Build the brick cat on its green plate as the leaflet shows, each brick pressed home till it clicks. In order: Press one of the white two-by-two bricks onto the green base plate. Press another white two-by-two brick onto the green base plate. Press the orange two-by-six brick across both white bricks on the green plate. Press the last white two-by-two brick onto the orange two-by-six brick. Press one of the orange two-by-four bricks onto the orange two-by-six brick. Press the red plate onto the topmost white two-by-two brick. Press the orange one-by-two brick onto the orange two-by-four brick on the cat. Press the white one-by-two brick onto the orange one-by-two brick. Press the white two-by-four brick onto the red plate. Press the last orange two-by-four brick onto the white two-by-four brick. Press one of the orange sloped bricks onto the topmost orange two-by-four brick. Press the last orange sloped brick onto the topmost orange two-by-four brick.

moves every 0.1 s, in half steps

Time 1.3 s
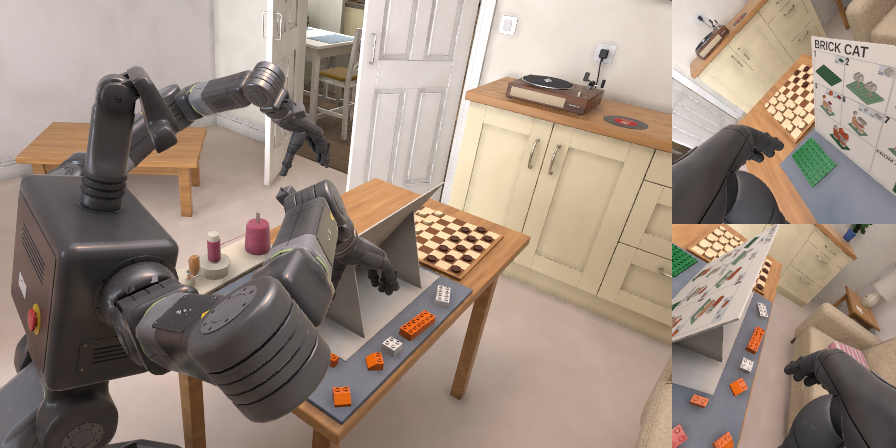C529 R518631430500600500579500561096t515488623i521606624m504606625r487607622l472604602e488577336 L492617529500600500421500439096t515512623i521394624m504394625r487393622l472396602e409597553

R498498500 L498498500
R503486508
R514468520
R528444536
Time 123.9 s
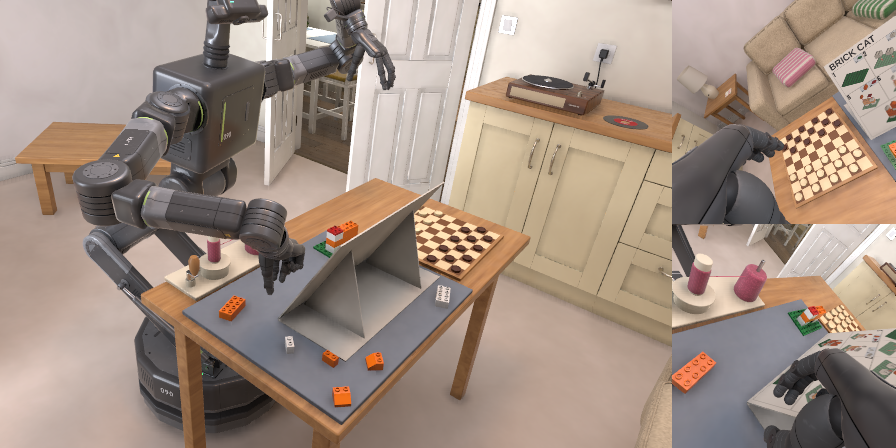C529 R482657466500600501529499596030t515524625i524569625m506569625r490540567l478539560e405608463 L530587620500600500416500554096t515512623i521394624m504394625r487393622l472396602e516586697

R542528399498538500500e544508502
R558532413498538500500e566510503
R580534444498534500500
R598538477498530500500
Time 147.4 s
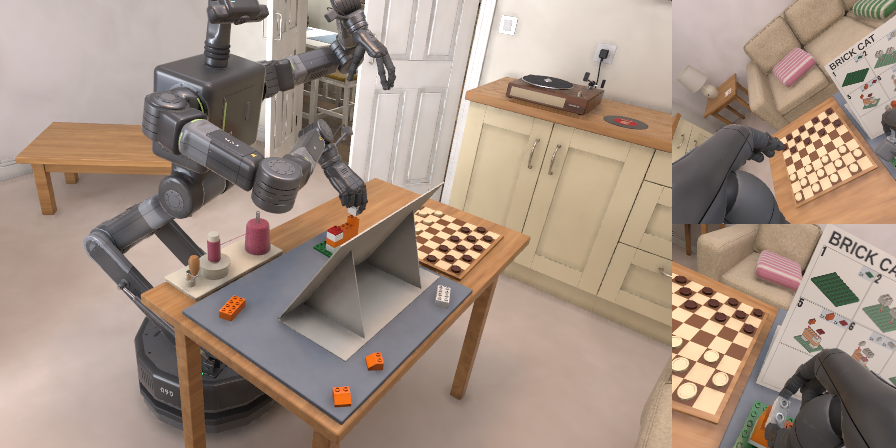C529 R526661570517597517572500430015t515527624i515568625m506545563r490543556l478542551e478618503 L531588620500600500416500554096t515512623i521394624m504394625r487393622l472396602e516585697

R500502500500498500500t500515496i502486496l500500501
R502508500t501524492i503477492m500500501r500500501
R500514500t502529489i504472489
R498512500t503529489m500500499r500501500
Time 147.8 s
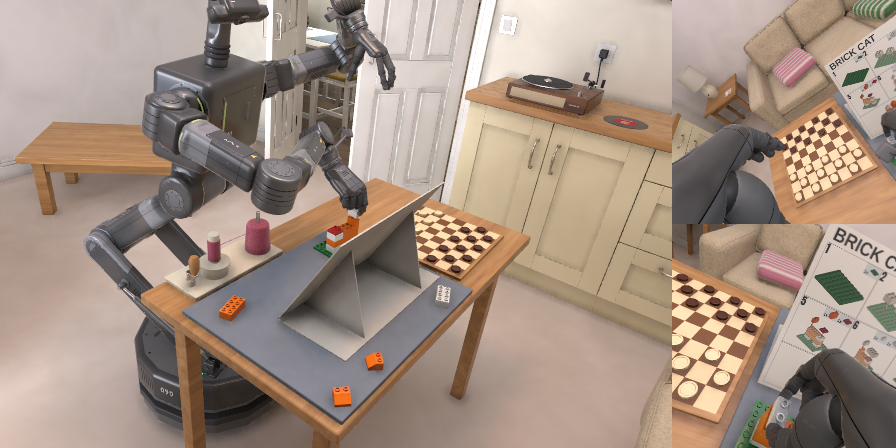C529 R527664570517597517572500431014t515528624i514568625m506545564r490542557l478542551e477618503 L531588620500600500416500554096t515512623i521394624m504394625r487393622l472396602e516585697

R498508500m500500499
Ri505471490
hold
hold
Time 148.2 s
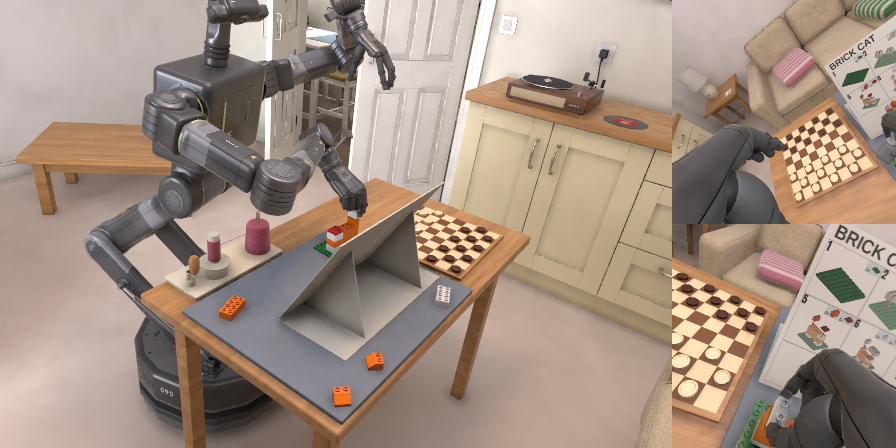C529 R527664570517597517572500431014t515528624i514568625m506545563r490543556l478542551e477619504 L531588620500600500416500554096t515512623i521394624m504394625r487393622l472396602e516585697

hold
R498500502
hold
hold
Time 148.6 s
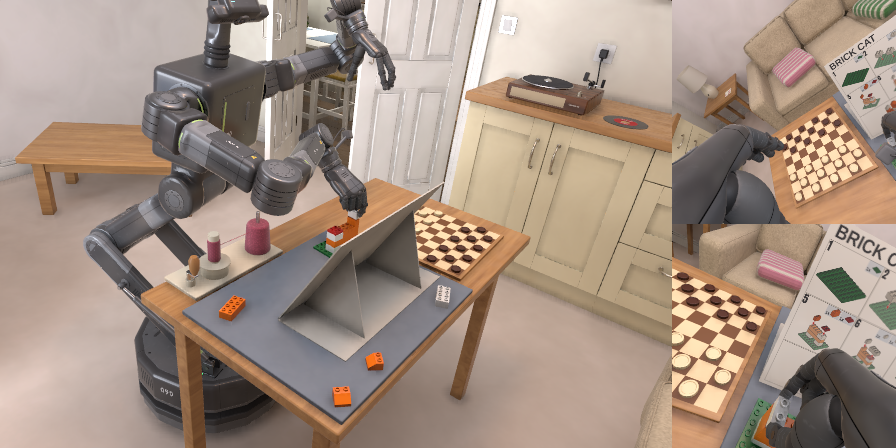C529 R527664570517597517572500431014t515528624i515568625m506545563r490543556l478542551e477619504 L531588620500600500416500554096t515512623i521394624m504394625r487393622l472396602e516585697

hold
R498498500
R498498500502500500500
hold
R498498500
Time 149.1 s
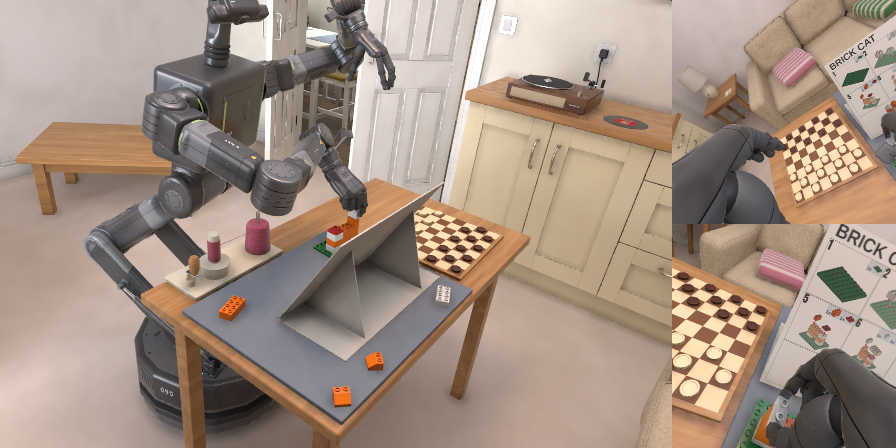C529 R527664570516597518572501431014t515528624i515568625m506545563r490543556l478542551e477619504 L531588620500600500416500554096t515512623i521394624m504394625r487393622l472396602e516585697

R498502500
R498508500
R498512500
R498516500
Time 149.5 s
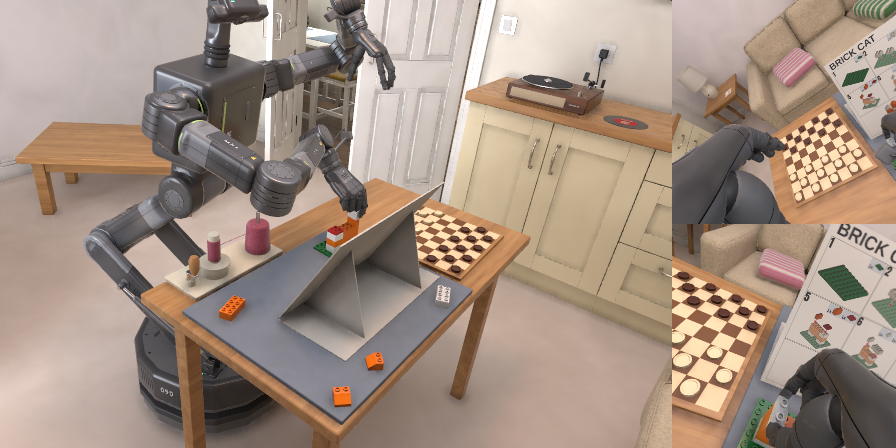C529 R527665571517597518572500431014t515528624i515568625m506545563r490543556l478542551e477620504 L531587620500600500416500554096t515512623i521394624m504394625r487393622l472396602e516585697

R498514500
hold
R498510500
R498508500
R498506500
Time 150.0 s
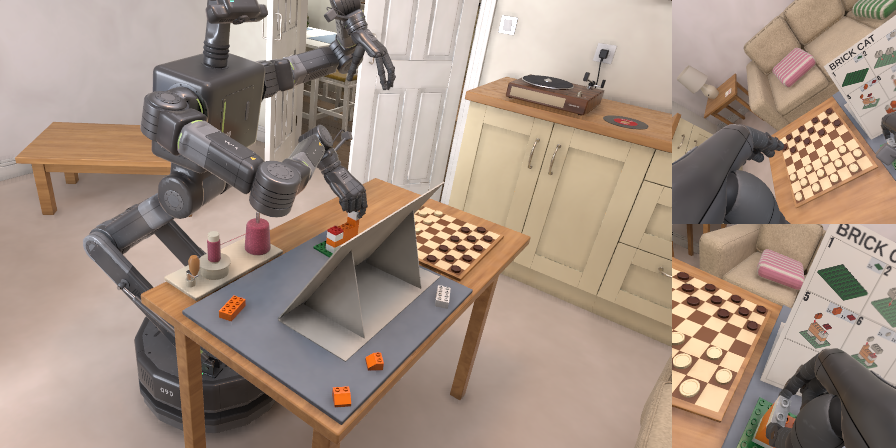C529 R527665570517597518572500431014t515528624i515568625m506545563r490543556l478542551e477620504 L531588620500600500416500554096t515512623i521394624m504394625r487393622l472396602e516585697

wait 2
R498502500t501515496i502485496
R498498500t501500500i500499500
R498496500t500499500i500501500
Rt500499500i500501500
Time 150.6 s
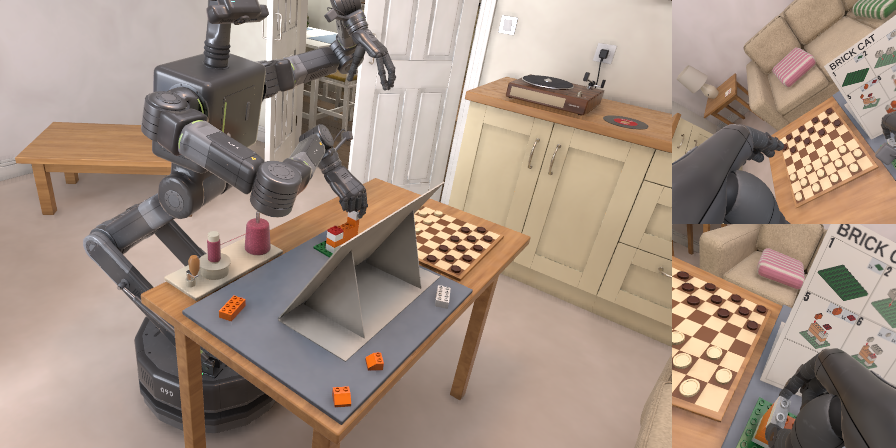C529 R527665570516597518572500431017t515526624i515570626m506545563r490543556l478542551e477620504 L531588620500600500416500554096t515512623i521394624m504394625r487393622l472396602e516585697

R498496500t500499500i500502500
R498494500t500498500i500502500
R498488498t500490500i500508500m500499504r500498503l501498502
R497480496m500498507r500499503l500499503e502484498
